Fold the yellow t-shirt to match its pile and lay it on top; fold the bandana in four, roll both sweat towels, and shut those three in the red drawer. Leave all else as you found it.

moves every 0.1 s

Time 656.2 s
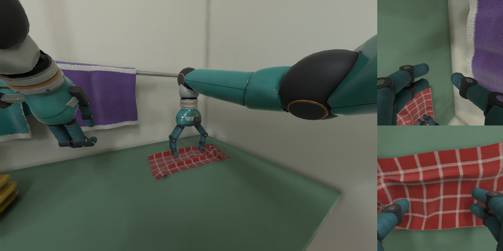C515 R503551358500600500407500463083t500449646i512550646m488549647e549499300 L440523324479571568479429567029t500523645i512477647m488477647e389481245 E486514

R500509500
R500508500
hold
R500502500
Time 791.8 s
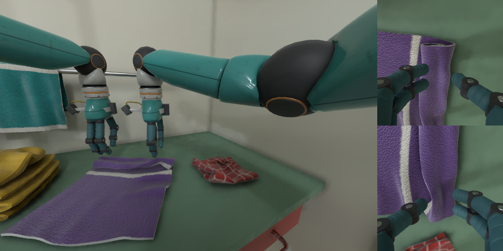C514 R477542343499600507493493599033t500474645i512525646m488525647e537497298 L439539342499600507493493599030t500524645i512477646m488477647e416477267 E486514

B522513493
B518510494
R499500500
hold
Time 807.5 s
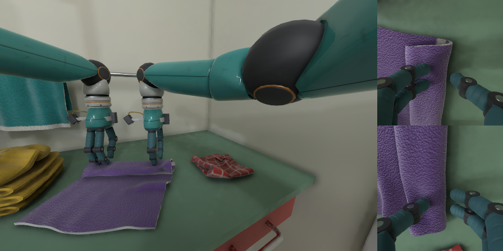C515 R477550341501600491492509599027t500477645i512521647m488521647e532493295 L439547337501600491491509599027t500522645i512479647m488479647e423481269 E486514

R499514500493500500500 L500516499493500500500
R499509500 L500510499496500500500
R500503500
Rt500500501
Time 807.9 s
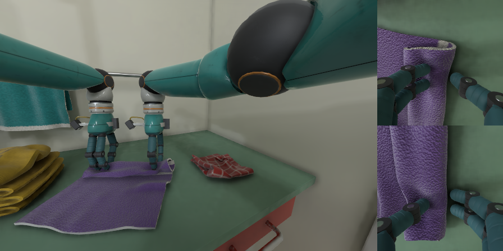C514 R477553341501599486492514599027t500477645i512521647m488521647e526490293 L439550337501599486491514599026t500522645i512479646m488479646e431484271 E486514

hold
Li500499500
hold
R500501499t500506500i500495500m500494500 Lt500495500i500504500m500505500
R500500498499500499500 L500500498
R500500498t500506500i500495500m500494500 L500500497499500500500t500495500i500504500
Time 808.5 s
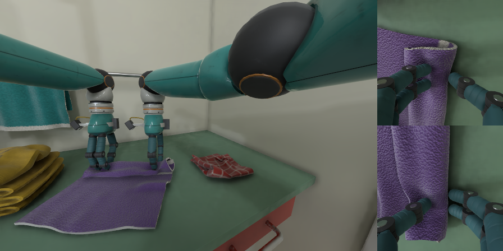C515 R477553340501599486492514599020t500481646i512518647m488518647e525490293 L439550337501599486491514599020t500519645i512481646m488482647e430484271 E486514

R500500497t500506500i500495500m500494500 L500500497t500495500i500504500m500505500
R501501497499500500500t500506500i500495500m500494500 L501500498t500495500i500504500m500505500
R501500497t500506500i500494500m500493499 L500500497499500500500t500495500i500504500m500505500
R500500497t500502499i500494499m500492498 L500500497t500495500i500504500m500505500
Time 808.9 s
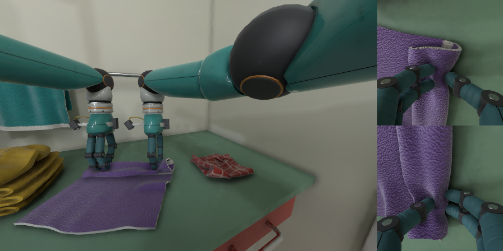C515 R477553339501599485492515598013t500485647i512515647m488515648e527491293 L439550335501599485491515598012t500515646i512485646m488486647e429484271 E486514

R500500497i500493499m500491499 L500500497500500500500t500494500i500505500m500506500
R500500498501500500500i500493499m500497499 L500500498501500500500t500498499i500505500m500506499
Ri500493500 Li500505500m500508499
R500500500501500500500t500503499i500493499 L500500500501500500500i500506500m500508499
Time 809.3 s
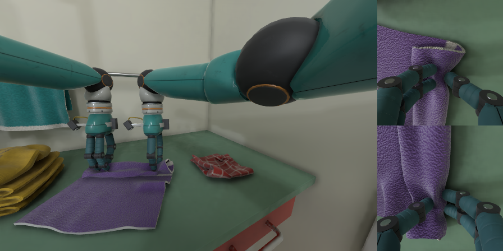C515 R477553338501599486492514599012t500483646i512510648m488513648e529493294 L439550334501599485491515599010t500515647i512488647m488488648e426484270 E486514

R500500500i500492499 L500500501502500500500i500506500m500508499
R500501500501500500500i500491498 Li500507499m500509498
R500501500502500500500i500495498m500496499 L499501500501500500500t500497499i500508499m500505498
Rt500508497i500493496m500493497 L500501500501500500500t500497499i500508499
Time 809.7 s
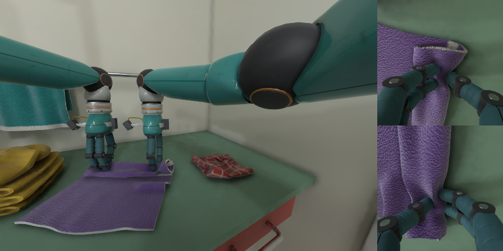C514 R477553338501599488492513599011t500482647i512507649m488513648e531494295 L439550334501599487491513599008t500516647i512491648m488491649e424483269 E486514

Rt500512495i500490495m500490496 Lt500495498i500505498m500507497
Rt500515495i500488495m500489496 L499501501t500490496i500507496m500510496
Rt500514495i500489495m500491497 Lt500487495i500510495m500512495
Lt500487495i500510495
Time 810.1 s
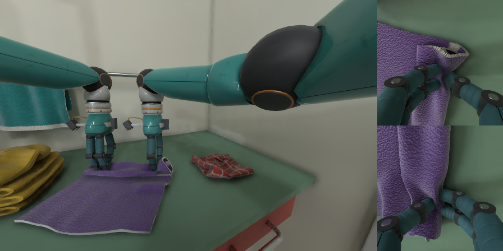C514 R477553338501599488492512599005t500485646i512507648m488508646e531495295 L439550334501599488491512599003t500514646i512494647m488494647e424483269 E486514

Lm500511495
hold
R500501503504500501500 L499501504504500500500e493496498
R500502508510500501500 L499502509510500501500
R500503511514500501500 L499501512514500501500
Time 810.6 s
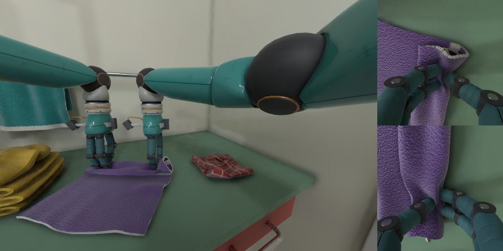C514 R477553340501600495492505600005t500485646i512507648m488508646e534497295 L439550336500600495491505599002t500513645i512494647m488494647e420482268 E486514

R499502513515500501500 L498501513516500501500
R499501513516500501500 L498500514516500501500
R500500513516500501500 L498498513516500501500
R500499511516500502500 L499497511516500501500
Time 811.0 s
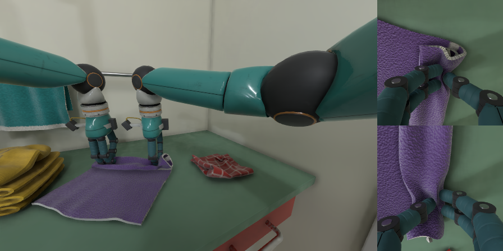C514 R476552345499598517492482598005t500486645i512507648m488508646e540501297 L439550342498598518492482598000t500513645i512496646m488495647e411481264 E486514

R500498508516500502500 L499495508516500501500
R500497505516500501500e516506502 L499494505516500501500
R500495503516500501500e515504502 L500494503516500501500e482495488
R500495502516500502500 L500495502515500500500m500509496
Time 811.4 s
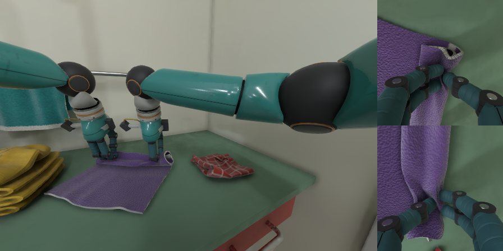C515 R476550348497591540492459591004t500487645i512507647m488508646e547503298 L438548345496591541493459591000t500512645i512496646m488496647e403480258 E486514

R500495499515500502500i500489495 L500494500515500500500
R501495497515500501500 L500495497515500501500
R500494495516500501500 L500494495516500501500
R501495493516500501500m500492497 L500495492516500501500
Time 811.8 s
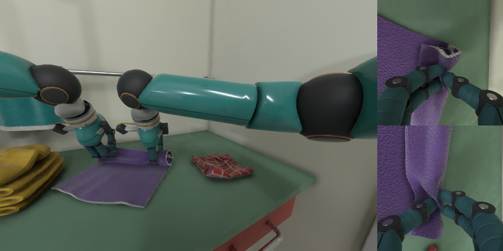C515 R476548348495579561493439579002t500488645i512505647m488509646e552507297 L438545344495579560493439579000t500512645i512496646m488496646e396481252 E486514

R501496490515500501500 L500495490515500501500
R501498487514500501500 L501497488514500501500
R501499485513500501500 L501499486513500501500
R501502484509500501500e503506498 L501501484510500501500
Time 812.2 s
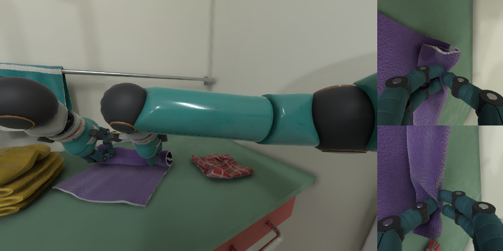C515 R477546343493564576494423564002t500488645i512505647m488509647e555511296 L439543339494565576495424564000t500512645i512497646m488497646e390486246 E486514

R501505484 L501504485
R501505489 L500505489
R501503495 L500503495
hold
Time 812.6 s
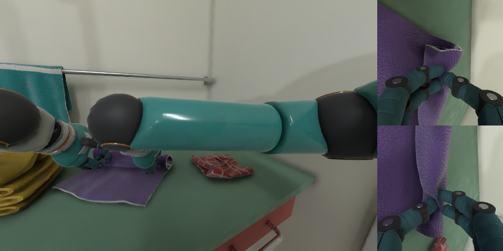C515 R477547338493562578495421561002t500489645i512505647m488509647e555512296 L439544335493561579495421561000t500512645i512497646m488497646e388488243 E486514

hold
hold
hold
R500501496496500499500 L500501498496500499500
R500501492492500499500 L501501496491500499500
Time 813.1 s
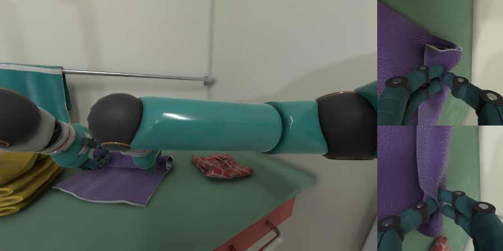C515 R477547337493564577494423563002t500489645i512505647m488509647e555512296 L439545334494563577495423563000t500512645i512497646m488497646e388487243 E486514

R500500490490500499500 L501500496490500499500
R501501490489500499500 L501501496489500499500
R501501490489500499500 L500502495489500499500
R501501490489500499500t500509496 L500502495489500500500
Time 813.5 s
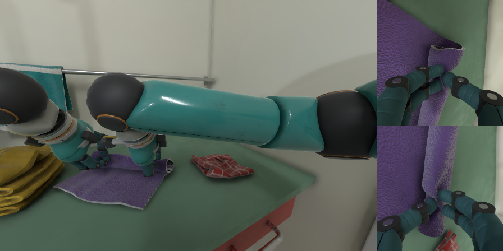C515 R478548333494575566493434575002t500488645i512505647m488508647e555512296 L440545332495575566493434575000t500512645i512497646m488497646e389482245 E486514

R501502491488500499500 L500502495488500500500
R501502491488500499500 L501501496488500499500
R501503491489500499500 L500502496489500499500
R501503491490500499500e498497501 L500502496490500499500
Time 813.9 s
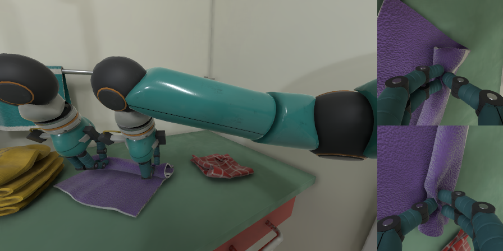C515 R478549328496585552492448585002t500488645i512505647m488508646e553512295 L440546330496585552493448585000t500512645i512497646m488496646e391478248 E486514

R501503492490500499500 L500502495490500499500
R501503493490500499500 L500501496490500500500
R501503495 L500501498494500500500
R500501498498500500500 L500501499
